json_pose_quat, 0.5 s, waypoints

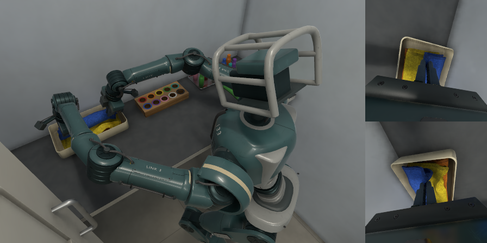R 608 78 81, 41 8 -91, -83 44 -33, 4. L 691 248 81, 41 9 -91, 83 -43 34, 6. Base. Camera -12 511 781, 34 -57 -75, -87 -49 -2
{"right": {"position": [0.608, 0.078, 0.081], "rotation": [0.198, -0.524, 0.825, -0.075], "gripper": 0.004}, "left": {"position": [0.691, 0.248, 0.081], "rotation": [0.076, 0.822, 0.526, 0.202], "gripper": 0.006}, "base": [0.000, 0.000, 0.000]}

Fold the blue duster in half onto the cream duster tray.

{"right": {"position": [0.589, 0.088, 0.055], "rotation": [0.164, -0.521, 0.838, -0.016], "gripper": 0.001}, "left": {"position": [0.672, 0.258, 0.054], "rotation": [0.016, 0.836, 0.523, 0.166], "gripper": 0.007}}
